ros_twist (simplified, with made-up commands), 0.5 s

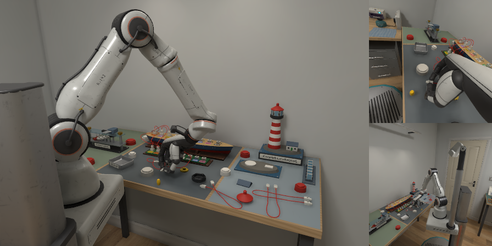R 389 -207 27, -22 31 -93, 82 58 0, 0, tips 24 52 154, 26 82 156, 10 63 92, -14 59 82, -31 58 75. Base. Camera -574 -410 534, 95 11 -29, 11 -99 -2

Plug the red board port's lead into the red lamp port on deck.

twist: {linear: {x: 0.015, y: -0.001, z: 0.042}, angular: {x: -0.07, y: -0.08, z: 0.03}}
gripper: {position: 0.000}
thumb: {thumb_x: 0.004, thumb_y: 0.015, thumb_z: -0.006}
index: {index_x: 0.004, index_y: -0.015, index_z: -0.008}
middle: {middle_x: 0.000, middle_y: 0.001, middle_z: 0.002}
ring: {ring_x: 0.000, ring_y: 0.000, ring_z: 0.002}
little: {little_x: 0.000, little_y: -0.001, little_z: 0.001}
cmd_vel: {linear: {x: 0.000, y: 0.000}, angular: {z: 0.000}}
